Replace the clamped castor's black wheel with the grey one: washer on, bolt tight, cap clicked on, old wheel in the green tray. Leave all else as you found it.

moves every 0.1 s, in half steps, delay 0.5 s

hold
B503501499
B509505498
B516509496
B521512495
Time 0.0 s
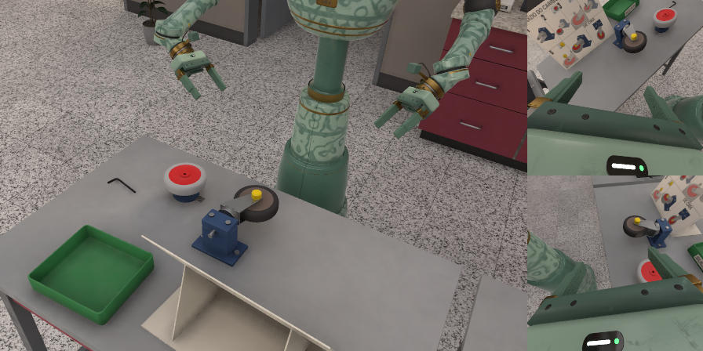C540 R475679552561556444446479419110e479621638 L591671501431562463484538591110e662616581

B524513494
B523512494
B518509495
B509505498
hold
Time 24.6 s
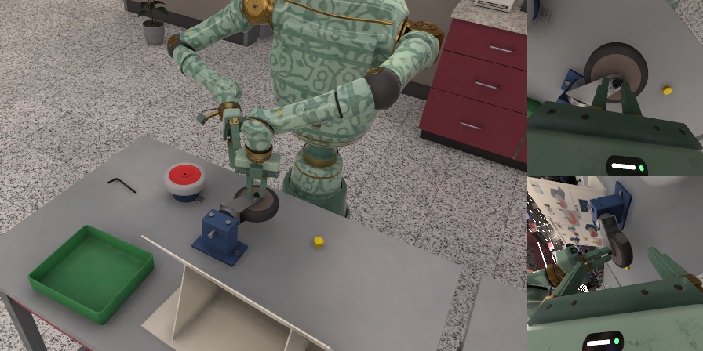C540 R495708514517547413491588546110e444677621 L510718487500600500595500468022e577635488

L500498500500608500500
L500500502500606500500
L500500500498606500500
L500500502500606500500
L500498500500606500500
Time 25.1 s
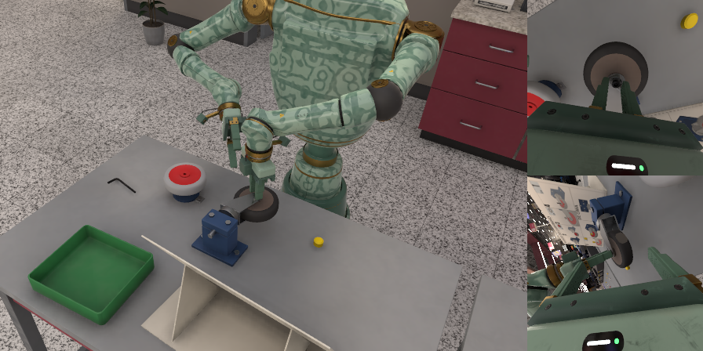C540 R495708514517547413491588546110e444676621 L510718487500600500524500403022e580642487

L500498500498606500500
L500500500498606500500e502512500
L500500502500606500500
L500498500500606500500
L500500500500608500500
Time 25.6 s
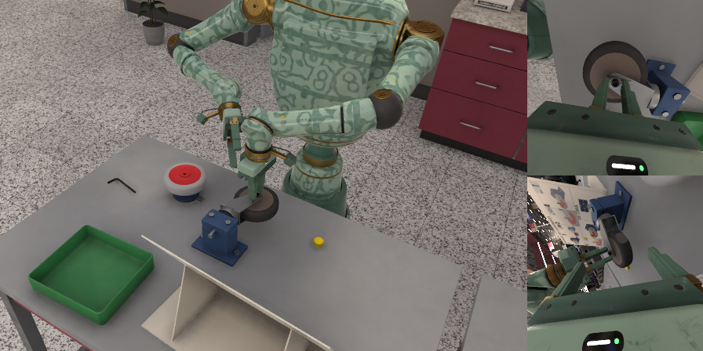C540 R495708514517547413491588546110e444676621 L510718487500600501431500428022e581648488

L502500500498606500500
L500500502498606500500
L500498502500606500500
L500500502500606498500
L500500500498608500500
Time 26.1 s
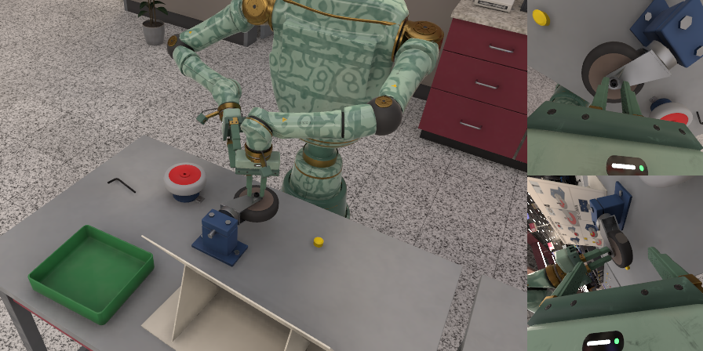C540 R495708514517547413491588546110e444677621 L510718487500600500402500520022e582652488

L500500500500606500500
L502498500500606500500e502508502
L500498502500600500500
L500500500500562500500
L500500500500522500500
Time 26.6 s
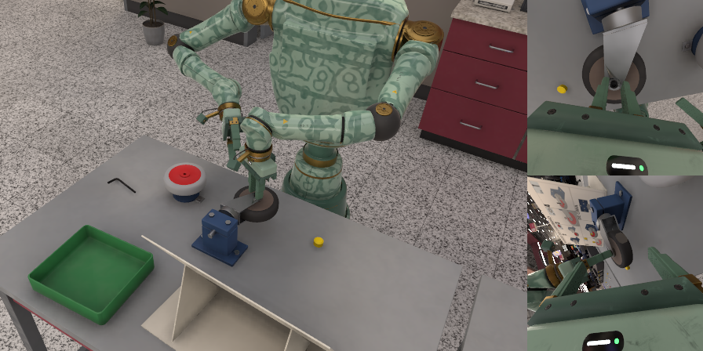C540 R495708514517547413491588546110e444677621 L510718487500600500464500593022e582657489

hold
L500498502500498500478
L500498502500498500500
hold
L502500500
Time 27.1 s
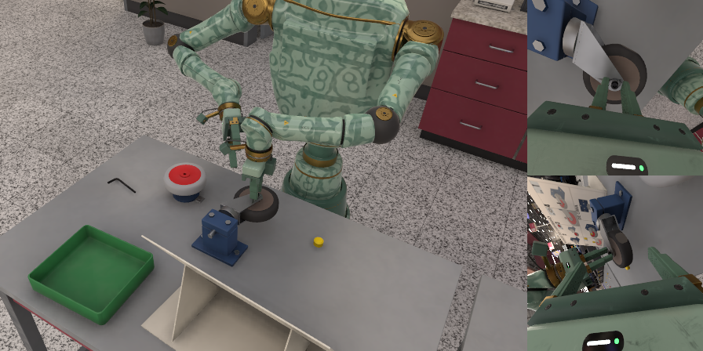C540 R495708514517547413491588546110e444677621 L510718487500600500532500595022e582659490

L502500500500492500500
L502500500500456500500
L502500500500416500500
L502500500500396500500
L502500502500392500500
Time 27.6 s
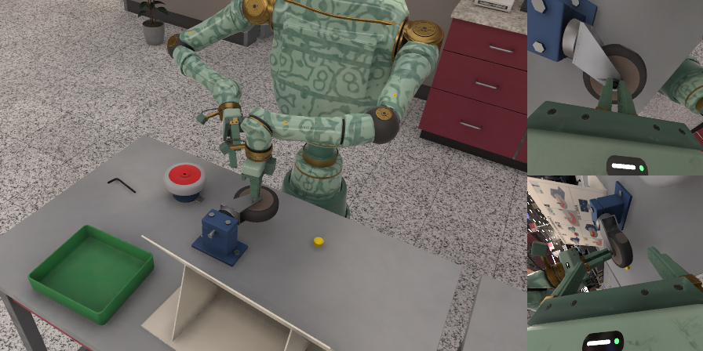C540 R495708514517547413491588546110e444677621 L510718487500600500531500595010e582659490

L502500502500392500500
L502500504500394500500
L502500504500394502500
L500500506500394502500e498476494
L500500506502394500500
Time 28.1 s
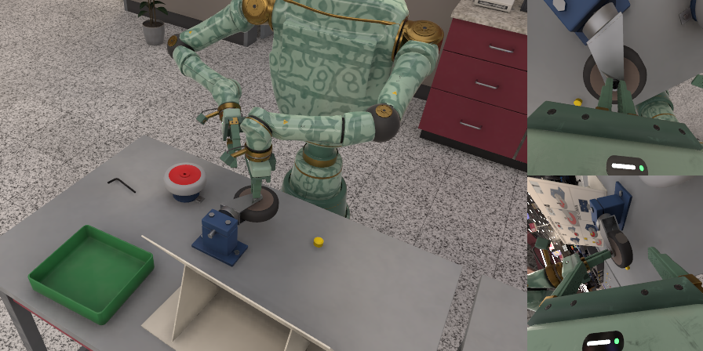C540 R495708514517547413491588546110e444677621 L510717487500600500460500592010e582656489

L500500506502394500500
L498500508502394500500
L498500508502394500500
L496500506502392502500
L496500506500392502500
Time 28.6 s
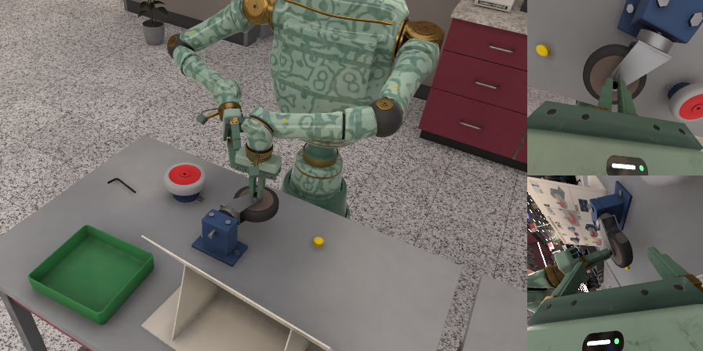C540 R495708514517547413491588546110e444677620 L510717486500600499401500515010e582651488

L494500506500392502500
L494500506502394502500
L494500504502394504500
L492500504500394504500e494476500
L492500502500392502500e490474502
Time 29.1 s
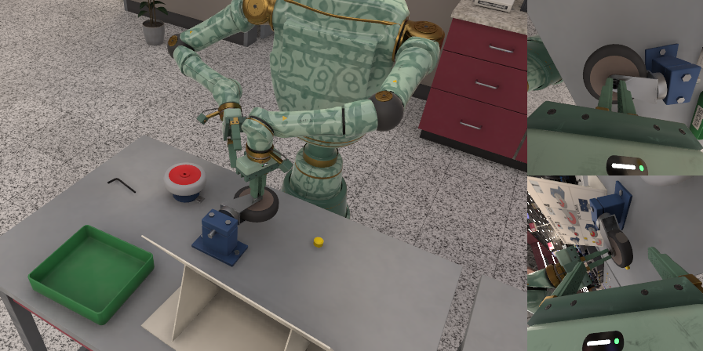C540 R495708514517547413491588546110e444677620 L511717487501600500435500424010e581647487

L492500502500392502500e494478502
R498500500 L492500500500394502500e490478504
L492500498498392502500
L494500498498392502500
L494500496498392502500
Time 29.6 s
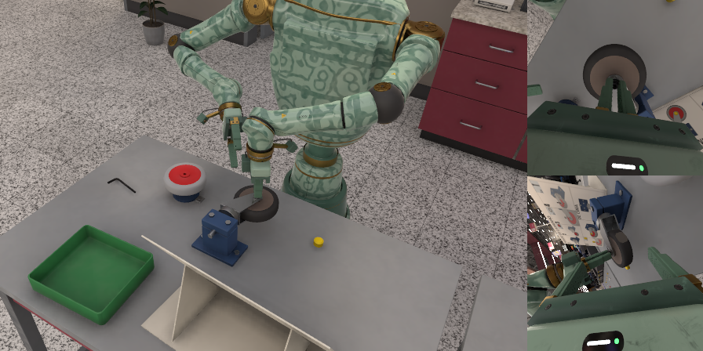C540 R495708514517547413491588546110e444677621 L511717487501600500529500404010e580641487

L496500496498394502500
L496500496498402502512
L498500496498438502500
hold
L500500500498496500500
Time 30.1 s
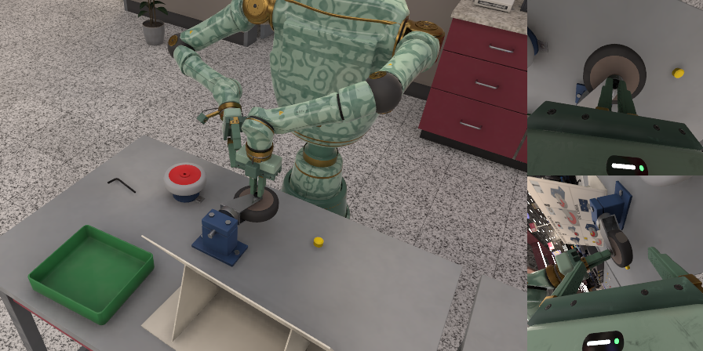C540 R495708514517547413491588546110e444677621 L510717488501600501596500474010e577635488

hold
hold
hold
L500498500500546500500
L500498500500590500500e510518494
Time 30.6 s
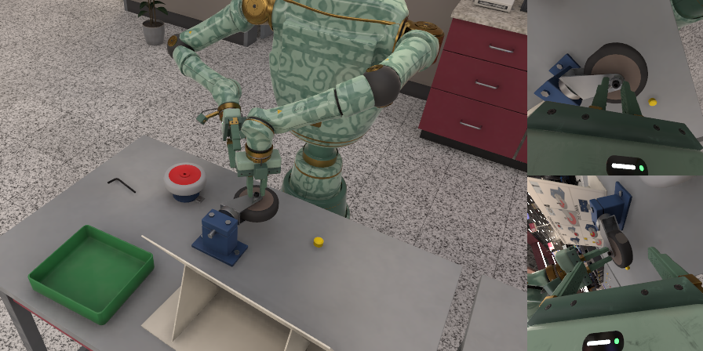C540 R495708514517547413491588546110e444677621 L510717487500600500598500521022e576632489

L502500502500606500500
L502500502500606500500
L500500502500606500500
L500500500500606498500
L500500500500606498500e502518500
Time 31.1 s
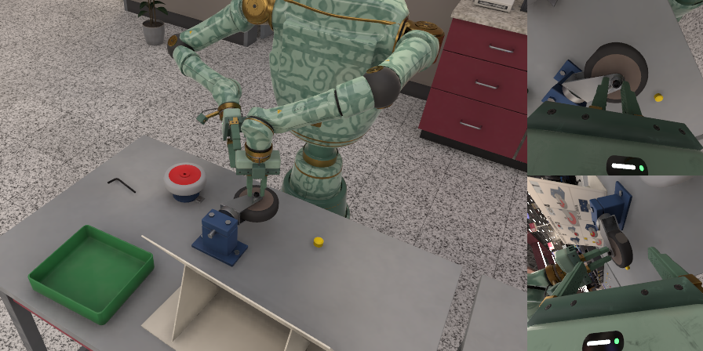C540 R495708514517547413491588546110e444677621 L510717487500600500599500488022e577634488

L500500502500608500500
L500498500500608500500
L500500500500606500500
L500500500500606500500
L500500502500606500500
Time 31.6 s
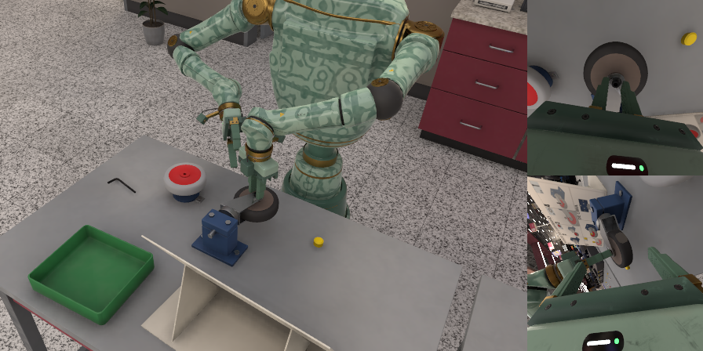C540 R495708514517547413491588546110e444677621 L510717487500600500543500410022e579641487

L500498500498606500500
L502498500498606500500e502510500
L502500500500606500500
L500500502500606500500
L500500502500606500500
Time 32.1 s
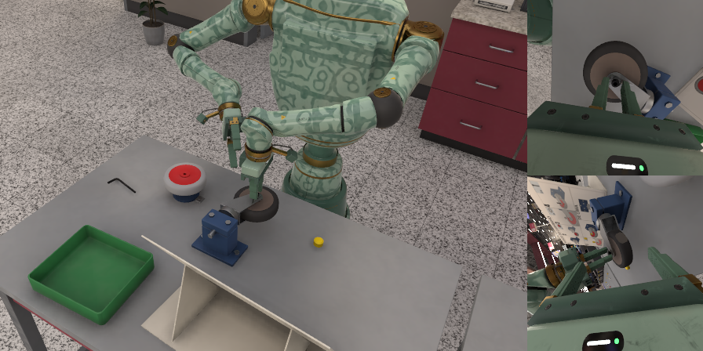C540 R495708514517547413491588546110e444677621 L510717487500600501446501416022e581647487

L500500500498606500500
L500500500498606500500
L500500502500606500500
L500498502500606500500
L500498500500606500500
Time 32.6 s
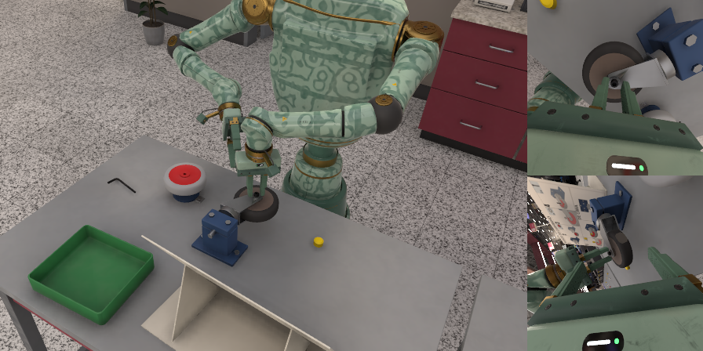C540 R495708514517547413491588546110e444677621 L510717487500600500400500500022e582651488

L500498500498606500500
L500500502498608500500
L500500502500606500500e500508504
L500500500500600498500
L500500500500562500500
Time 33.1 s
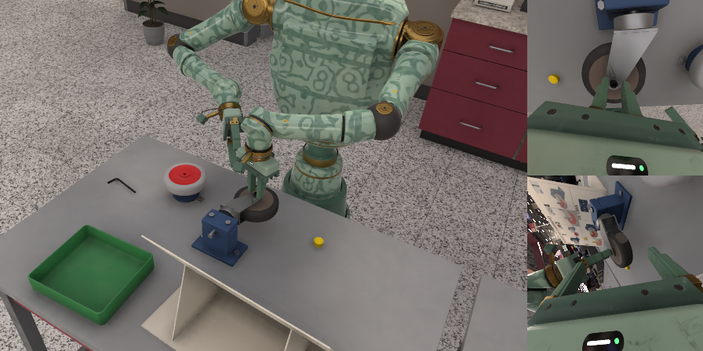C540 R495708514517547413491588546110e444677621 L510717487500600500446500584022e582656489

hold
L502498500500502500500
L502498500500500500478
hold
hold
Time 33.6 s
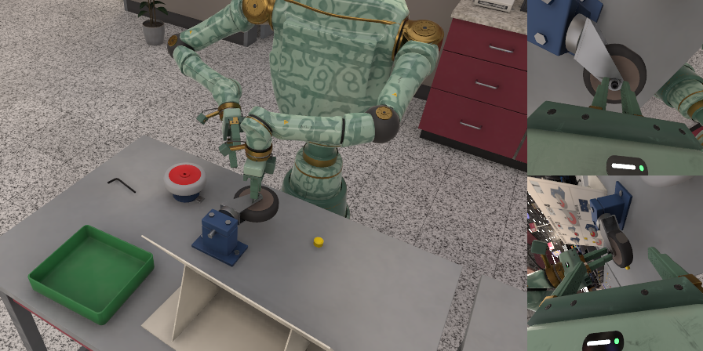C540 R495708514517547413491588546110e444676621 L510717487500600500530500595022e582659490

hold
L500500500500492500500
L500500500500454500500
L500500500500414500500
L500500502500396500500
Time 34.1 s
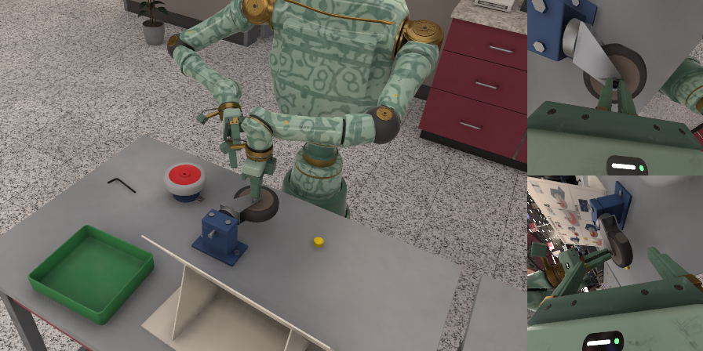C540 R495708514517547413491588546110e444676621 L510717487500600500531500595011e583659490

L500500502500396500500
L500500502500394500500
L500500504500392500500
L500500504500394502500
L500500504500394502500e498480494
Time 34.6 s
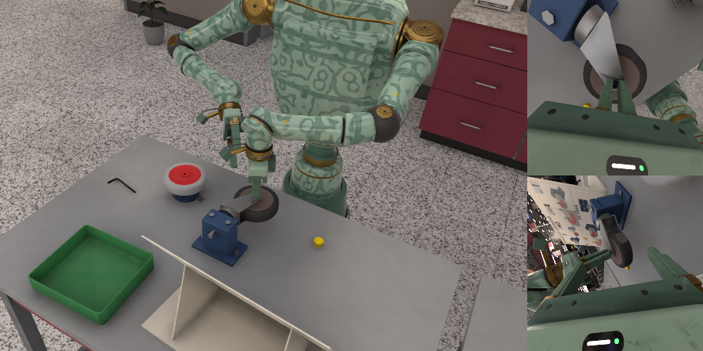C540 R495708514517547413491588546110e444676621 L510717487500600500478500598010e582657489

L500500504502394500500
L498500506502394500500
L498500506500394502500
L496500506500394502500
L496500506502394502500
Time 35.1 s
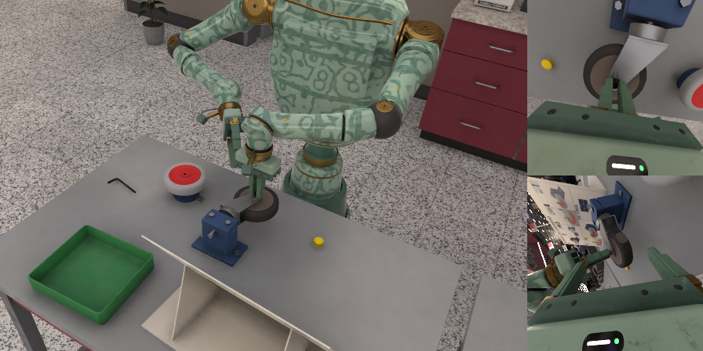C540 R495708514517547413491588546110e444677621 L510717487500600499406500534010e582653488

L496500506502394502500
L496500504502394502500e494478498
L494500504500394502500
L494500504500394502500
L494500502500394502500
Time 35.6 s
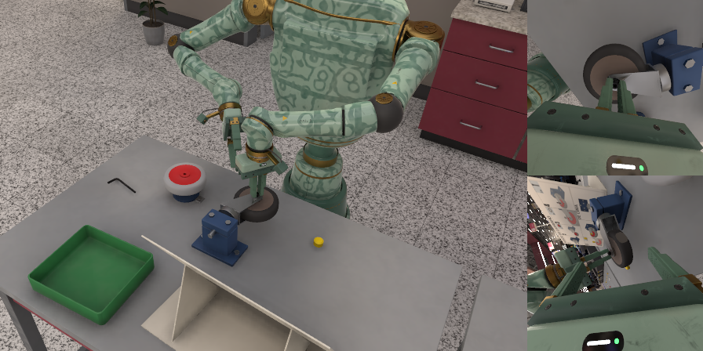C540 R495708514517547413491588546110e444677621 L511717487501600499421500439010e581648487

L494500502500394504500
L494500502500394504500
L494500500500394502500e490472504
L494500500500394502500
L494500498498394502500
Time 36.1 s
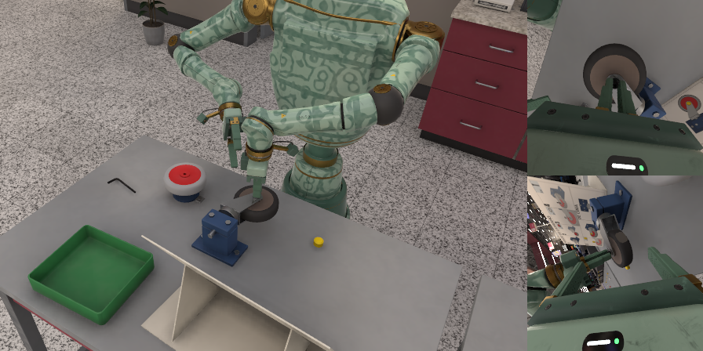C540 R495708514517547413491588546110e444677621 L511717487501600500509500400010e580643487

L496500498498394502500
L496500498498394502500
L496500498498400502512
L498500496498438502500
L498500498500478502500
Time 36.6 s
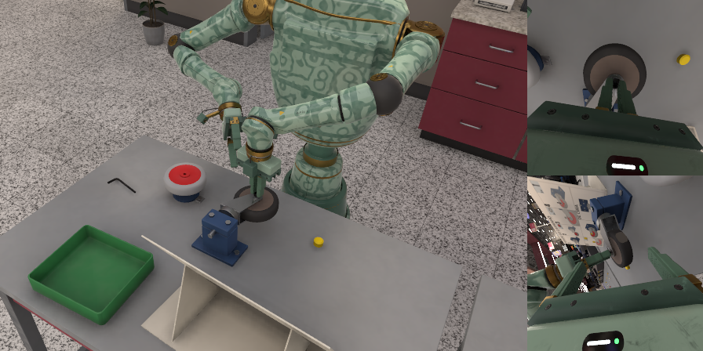C540 R495708514517547413491588546110e444677621 L511717488501600501589500455010e578636488

L500500500
hold
hold
hold
L500498500500544500500
